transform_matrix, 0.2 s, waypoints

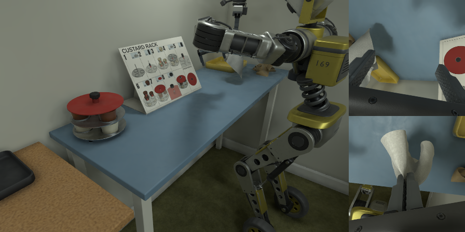R 424 -47 294, 0 0 -100, 52 -85 0, 2. L 387 172 180, 17 -55 -82, 62 71 -34, 97. Base. Camera -344 1077 463, 66 -59 -46, -66 -75 0
right matrix: 0.853 0.522 -0.001 0.424 0.522 -0.853 -0.001 -0.047 -0.002 0.000 -1.000 0.294; gripper: 0.002
left matrix: -0.768 0.617 0.173 0.387 0.445 0.708 -0.548 0.172 -0.460 -0.343 -0.819 0.180; gripper: 0.097
base: 0.000 0.000 0.000

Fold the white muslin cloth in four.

right matrix: 0.805 0.594 -0.001 0.426 0.594 -0.805 -0.001 -0.048 -0.002 0.000 -1.000 0.296; gripper: 0.000
left matrix: -0.730 0.661 0.173 0.387 0.452 0.657 -0.603 0.170 -0.512 -0.362 -0.779 0.184; gripper: 0.100
